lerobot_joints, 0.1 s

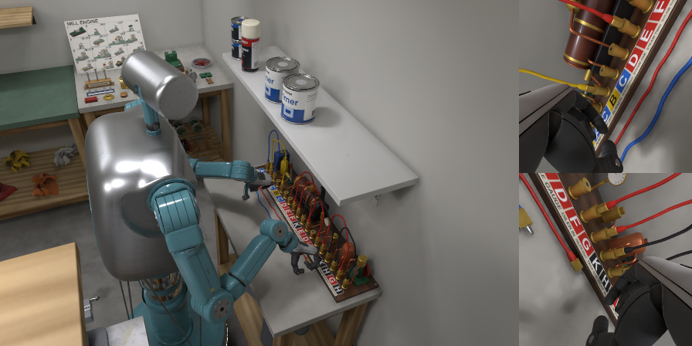R joints 11 20 -23 115 164 85 -163, 451 -274 37, 0 -42 -91, 100 0 0, 9, tips 17 30 106, 18 64 108, 6 44 74. L joints 22 12 -43 108 158 95 -151, 454 160 40, 0 42 -91, -100 0 0, 4, tips 17 -33 106, 18 -61 108, 7 -43 74. Torso joints 319. Base. Camera -23 -917 1131, 31 70 -65, 92 -38 3
{"right_j1.pos": 10.5, "right_j2.pos": 19.7, "right_j3.pos": -22.9, "right_j4.pos": 114.8, "right_j5.pos": 164.2, "right_j6.pos": 85.0, "right_j7.pos": -162.9, "right_grip.pos": 9, "right_thumb_x.pos": 17.1, "right_thumb_y.pos": 29.9, "right_thumb_z.pos": 106.3, "right_index_x.pos": 17.5, "right_index_y.pos": 64.3, "right_index_z.pos": 108.1, "right_middle_x.pos": 6.1, "right_middle_y.pos": 43.5, "right_middle_z.pos": 74.3, "left_j1.pos": 21.5, "left_j2.pos": 12.3, "left_j3.pos": -42.6, "left_j4.pos": 107.9, "left_j5.pos": 157.7, "left_j6.pos": 95.2, "left_j7.pos": -150.8, "left_grip.pos": 4, "left_thumb_x.pos": 17.1, "left_thumb_y.pos": -33.1, "left_thumb_z.pos": 106.4, "left_index_x.pos": 18.3, "left_index_y.pos": -60.7, "left_index_z.pos": 107.8, "left_middle_x.pos": 6.6, "left_middle_y.pos": -43.4, "left_middle_z.pos": 73.8, "t1.pos": 319.3, "forward.pos": 0.0, "left.pos": 0.0, "turn_left.pos": 0.0}

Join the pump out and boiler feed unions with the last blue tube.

{"right_j1.pos": 10.6, "right_j2.pos": 19.8, "right_j3.pos": -22.9, "right_j4.pos": 114.7, "right_j5.pos": 164.3, "right_j6.pos": 85.0, "right_j7.pos": -162.9, "right_grip.pos": 9, "right_thumb_x.pos": 17.1, "right_thumb_y.pos": 29.7, "right_thumb_z.pos": 106.3, "right_index_x.pos": 17.1, "right_index_y.pos": 64.3, "right_index_z.pos": 108.0, "right_middle_x.pos": 5.7, "right_middle_y.pos": 43.7, "right_middle_z.pos": 74.5, "left_j1.pos": 21.6, "left_j2.pos": 12.2, "left_j3.pos": -42.7, "left_j4.pos": 107.8, "left_j5.pos": 157.7, "left_j6.pos": 95.2, "left_j7.pos": -150.8, "left_grip.pos": 4, "left_thumb_x.pos": 17.1, "left_thumb_y.pos": -32.6, "left_thumb_z.pos": 106.5, "left_index_x.pos": 18.4, "left_index_y.pos": -61.0, "left_index_z.pos": 108.4, "left_middle_x.pos": 6.6, "left_middle_y.pos": -43.4, "left_middle_z.pos": 74.0, "t1.pos": 319.3, "forward.pos": 0.9, "left.pos": 54.0, "turn_left.pos": 0.0}
